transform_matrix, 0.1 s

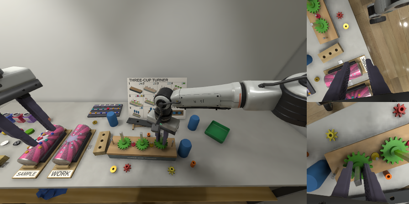R 442 23 107, 0 0 -100, 36 93 0, 24. L 270 350 328, 0 0 -100, -100 7 0, 37. Base. Head 10 38. Camera 155 14 572, 78 13 -61, 17 -99 0
right matrix: -0.933 0.361 -0.005 0.442 0.361 0.933 -0.003 0.023 0.003 -0.005 -1.000 0.107; gripper: 0.024
left matrix: -0.071 -0.997 0.001 0.270 -0.997 0.071 0.000 0.350 0.000 -0.001 -1.000 0.328; gripper: 0.037
base: 0.000 0.000 0.000
head: 0.167 0.662

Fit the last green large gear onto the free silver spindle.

right matrix: -0.933 0.360 -0.003 0.442 0.360 0.933 -0.003 0.023 0.002 -0.004 -1.000 0.092; gripper: 0.001
left matrix: -0.072 -0.997 0.000 0.270 -0.997 0.072 -0.001 0.350 0.001 0.000 -1.000 0.328
head: 0.164 0.662
